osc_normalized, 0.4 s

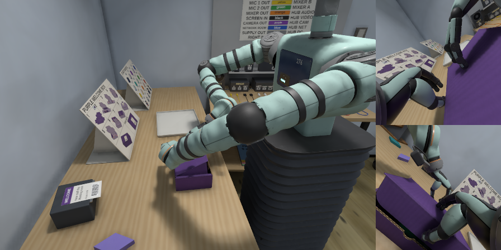R 417 -24 98, 15 8 -99, 99 1 15, 62, tips 13 1 104, 18 74 105, 4 77 105. L 523 -19 62, -9 -38 -92, -41 86 -31, 21, tips 12 -23 104, 17 -57 105, 3 -56 105. Base. Camera 509 669 590, -8 -87 -48, -99 10 -2

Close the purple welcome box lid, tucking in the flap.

[-0.085, 0.010, -0.042, -0.081, -0.018, -0.013, -0.11, -0.002, 0.015, 0.002, 0.000, -0.031, -0.003, 0.000, -0.016, -0.002, 0.000, 0.000, 0.000, 0.000, 0.000, 0.000, 0.42, 0.002, 0.006, -0.001, 0.000, 0.000, 0.000, 0.000, 0.000, 0.000, 0.000, 0.000, 0.000]
